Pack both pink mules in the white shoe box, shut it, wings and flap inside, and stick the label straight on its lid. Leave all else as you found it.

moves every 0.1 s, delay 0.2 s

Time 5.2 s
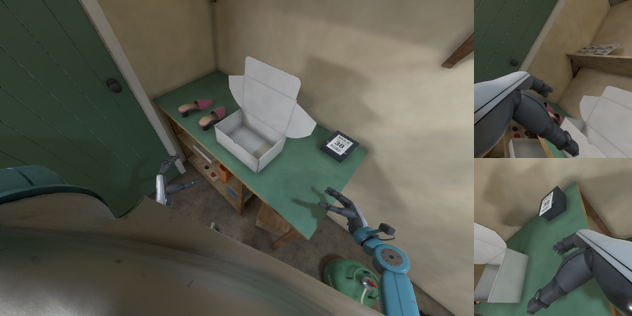C555 R585643307426514566565543563096t515488623i521606624m504606625e574612196 L459622325567512573566534433096t515512623i521394624m504394625e392588247 E524555

hold
R500496500
R500491500
R500483500
R500475500
R500474500
R500480500
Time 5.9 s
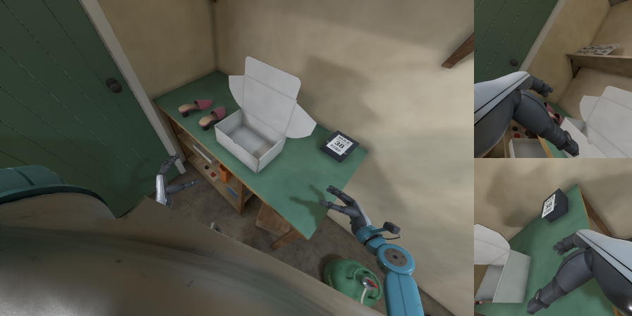C555 R585637307426514566565543563096t515488623i521606624m504606625e574612195 L459622325567512573566534433096t515512623i521394624m504394625e392588247 E524555

R500488500
hold
hold
hold
B500503499
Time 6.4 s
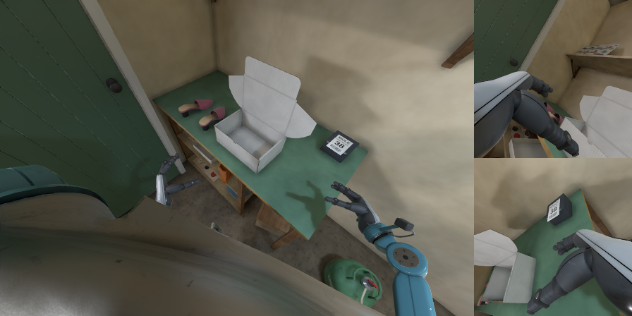C555 R585630307426514566565543563096t515488623i521606624m504606625e576611193 L459622325567512573566534433096t515512623i521394624m504394625e392588247 E524555

B502509495
B504518490
B505528486
B507537482
B509544477
B510550474
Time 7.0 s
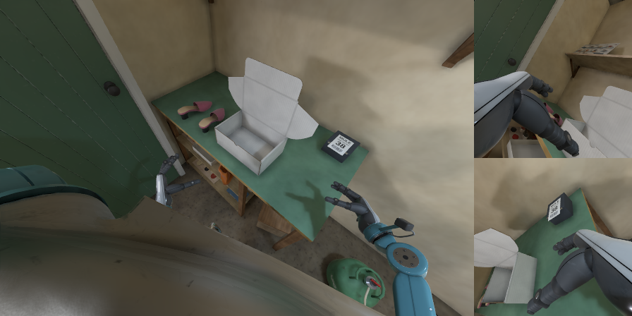C555 R585630308426514566565544563096t515488623i521606624m504606625e575611193 L459622325567512573566534434096t515512623i521394624m504394625e391588247 E524555

B511556471
B513560469
B514563467
B514565466
B514566466
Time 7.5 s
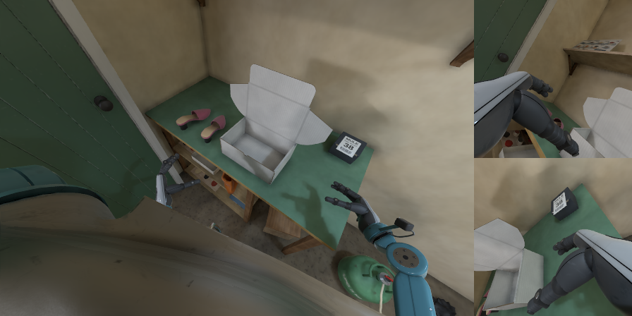C555 R585630308426514566565543563096t515488623i521606624m504606625e576611193 L459622325567512573566534434096t515512623i521394624m504394625e392588247 E524555

B514565466
B513563467
B512560469
B512556471
B511550474
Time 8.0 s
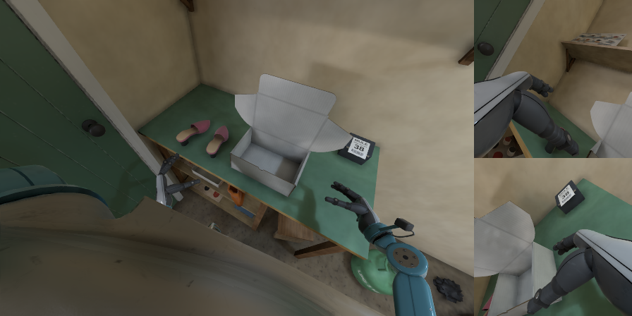C555 R585630307426514566565543563096t515488623i521606624m504606625e576611193 L459622325567512573566534433096t515512623i521394624m504394625e392588246 E524555

B509543478
B507536481
B505528485
B503519490
B502510495
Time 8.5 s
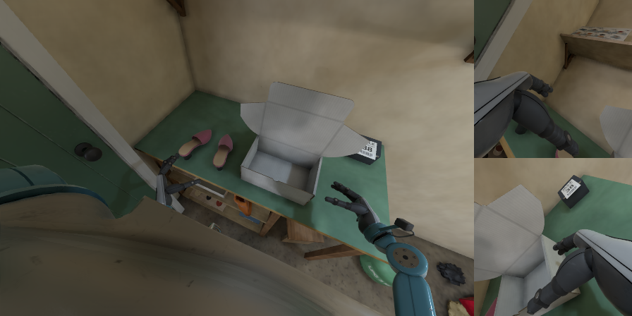C555 R585630307426514566565543563096t515488623i521606624m504606625e576611193 L459622325567512573566534433096t515512623i521394624m504394625e392588246 E524555

hold
hold
hold
hold
hold
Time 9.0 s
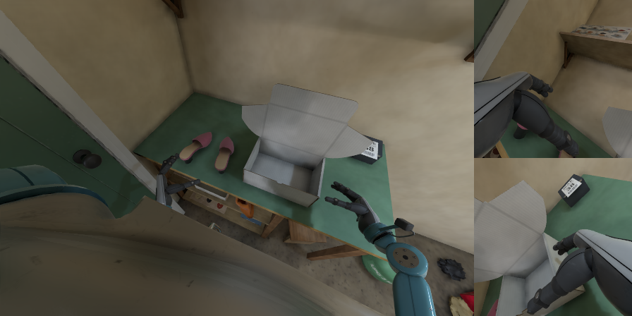C555 R585630307426514566565543563096t515488623i521606624m504606625e576611193 L459622325567512573566534433096t515512623i521394624m504394625e392588246 E524555

hold
hold
E492497
E470488
E445479
E431474
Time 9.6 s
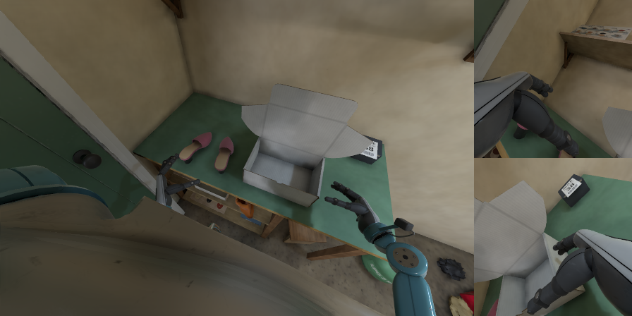C554 R584630308426514566564543563096t515488623i521606624m504606625e576611194 L458622325567512574567534434096t515512623i521394624m504394625e392588246 E524555

E440477
hold
hold
hold
hold
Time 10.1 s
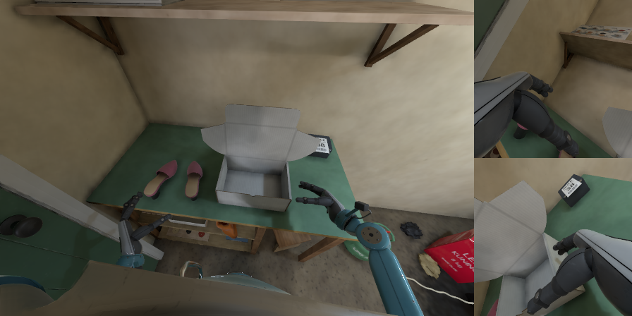C548 R562632326411514543545543578096t515488623i521606624m504606625e585613214 L436624308544512589582534454096t515512623i521394624m504394625e393590214 E508549

hold
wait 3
L503499502501501500500
L508497504501504499500e502503501
L513495507502506498500e504504501
L518493510503509497500e505506502
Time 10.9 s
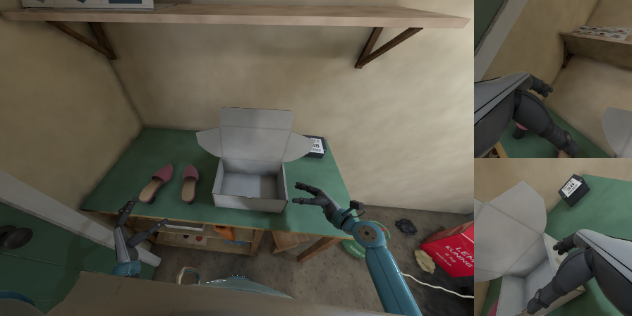C548 R559632328410514540542543580096t515488623i521606624m504606625e586613216 L434624306542512590584534457096t515512623i521394624m504394625e394590211 E506548

L524491512504512497500e507508503
L529490513504514497500e508510504
L533489515503516498500e509511505
L537489516502517499500e511513506
L539490516501518500500e513514508
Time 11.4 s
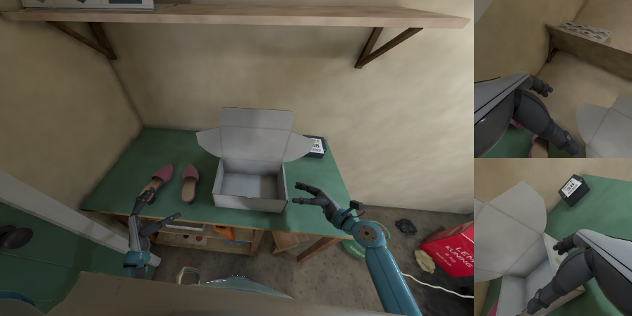C548 R559632328410514540542543580096t515488623i521606624m504606625e586613216 L447619312560504580575533443096t515512623i521394624m504394625e397594212 E506548

L539492517500519502500e514515509
L538496517498518504500e515515511
L535499519495516506500e517516512
L531503522492514508500e518516514
L525508525490510511500e519516516
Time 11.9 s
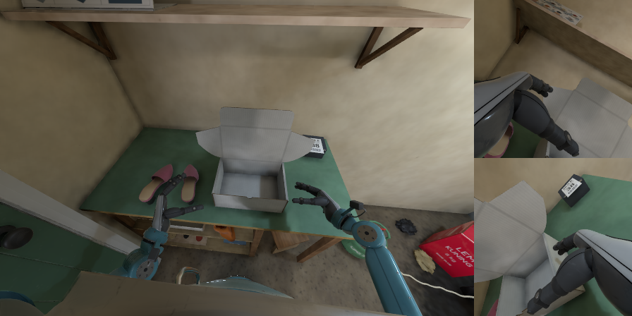C548 R559632328410514540542543580096t515488623i521606624m504606625e586613216 L468615320582506557552535422096t515512623i521394624m504394625e405602216 E506548

L517511528488506513500e521516518
L508513531486501514500e522515520
L499513534485495514500e523514521
L487512537484488514500e524513522
L479511535484484515500e525512523
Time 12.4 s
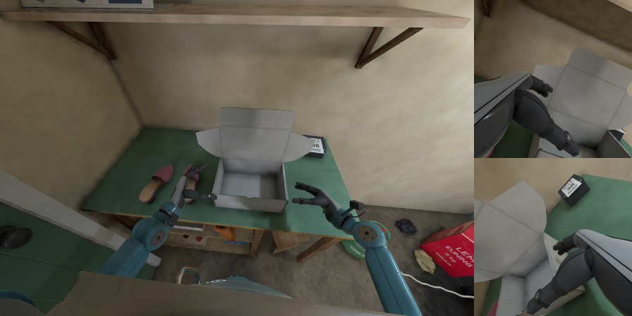C548 R559632328410514540542543580096t515488623i521606624m504606625e586613216 L478621334584534543536526410096t515512623i521394624m504394625e415610225 E506548

L472508531485482515500e524510524
L467505527485479515500e523508524
L462501522485476513500e523506525
L459496516486474511500e523505525
L458492509487472509500e522503524
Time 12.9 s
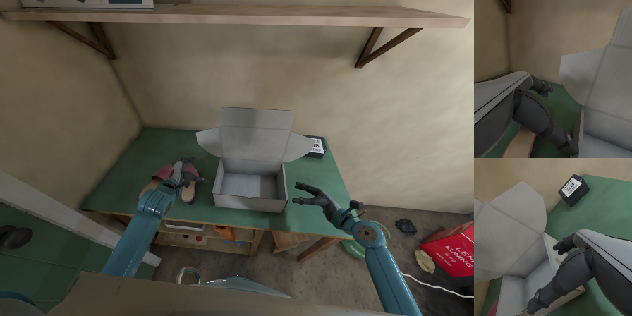C548 R559632328410514540542543580096t515488623i521606624m504606625e586613216 L464627351556565551558513420096t515512623i521394624m504394625e427615238 E506548

L459490502488471507500e521501523
L461488496490471504500e520500522
L465487491491471502500e518500521
L470487487492472501500e517498521
L475487484493474500500e515497519
